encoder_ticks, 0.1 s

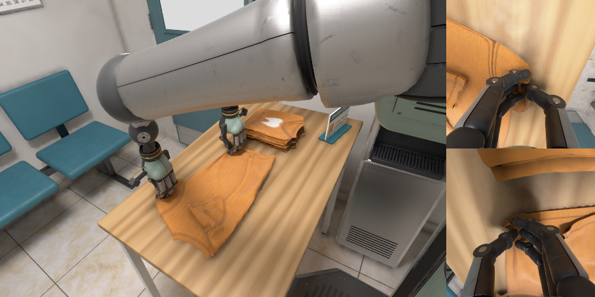R joints 79 14 -123 68 -54 4 -36, 562 -129 20, -2 1 -100, -100 -6 2, 0, tips 0 -13 145, 23 -2 144, 0 5 147, -23 -5 144. L joints 74 14 -111 49 -62 4 -49, 617 174 25, -1 0 -100, 100 5 -1, 0, tips 0 9 144, 23 7 143, 0 -8 148, -23 3 144. Torso joints 843. Base. Camera 84 481 618, 52 -60 -61, -79 -60 -8
2952,2213,652,2820,1439,2090,1635,0,0,-13,145,23,-2,144,0,5,147,-23,-5,144,2889,2209,789,2606,1346,2091,1495,0,0,9,144,23,7,143,0,-8,148,-23,3,144,843,0,0,2048

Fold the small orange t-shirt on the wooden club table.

2952,2216,653,2829,1438,2084,1641,0,0,3,138,23,-3,143,0,-6,143,-23,-7,144,2902,2239,803,2667,1340,2064,1519,0,0,-4,138,23,8,143,0,4,143,-23,4,143,843,0,0,2048
